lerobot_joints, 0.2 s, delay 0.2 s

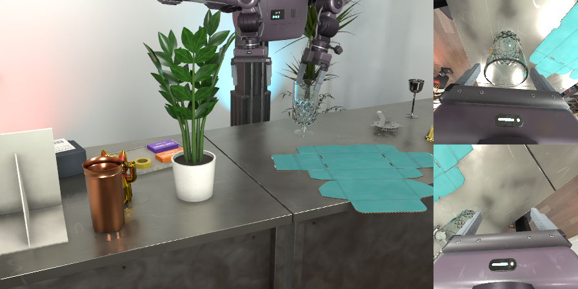R joints 121 75 -121 124 -82 6 4, 389 -313 204, 4 4 -100, -72 -69 -5, 110. L joints 103 5 -108 87 -55 17 81, 460 -122 187, -3 -31 -95, 99 -11 0, 110. Torso joints 870. Base. Camera 1797 -1208 603, -82 44 -36, 48 88 -1
{"right_j1.pos": 120.7, "right_j2.pos": 74.5, "right_j3.pos": -120.5, "right_j4.pos": 123.9, "right_j5.pos": -81.9, "right_j6.pos": 5.7, "right_j7.pos": 4.2, "right_grip.pos": 100, "left_j1.pos": 102.7, "left_j2.pos": 4.9, "left_j3.pos": -108.3, "left_j4.pos": 86.9, "left_j5.pos": -55.0, "left_j6.pos": 17.0, "left_j7.pos": 80.7, "left_grip.pos": 100, "t1.pos": 870.4, "forward.pos": 0.0, "left.pos": 0.0, "turn_left.pos": 0.0}

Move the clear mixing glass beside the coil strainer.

{"right_j1.pos": 120.7, "right_j2.pos": 74.5, "right_j3.pos": -120.6, "right_j4.pos": 123.9, "right_j5.pos": -81.7, "right_j6.pos": 5.6, "right_j7.pos": 4.2, "right_grip.pos": 100, "left_j1.pos": 100.0, "left_j2.pos": 2.4, "left_j3.pos": -111.2, "left_j4.pos": 84.7, "left_j5.pos": -51.7, "left_j6.pos": 15.0, "left_j7.pos": 80.7, "left_grip.pos": 100, "t1.pos": 871.3, "forward.pos": -0.2, "left.pos": -0.2, "turn_left.pos": 0.0}
